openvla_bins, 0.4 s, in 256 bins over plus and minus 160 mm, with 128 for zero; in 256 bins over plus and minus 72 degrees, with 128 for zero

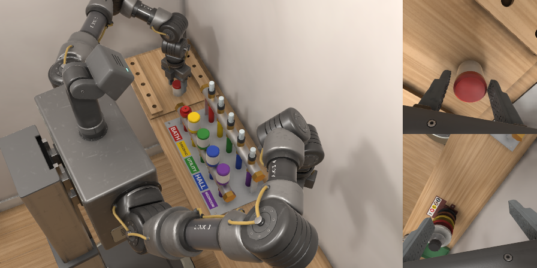R 217 148 1167, 1 59 81, 34 -76 55, 110. L -92 -186 1829, 1 58 81, 75 53 -39, 55. Base. Camera 1422, -1 -59 -81

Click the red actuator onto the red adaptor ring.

128 128 128 128 128 128 255 128 128 128 128 128 128 71 128 128 128
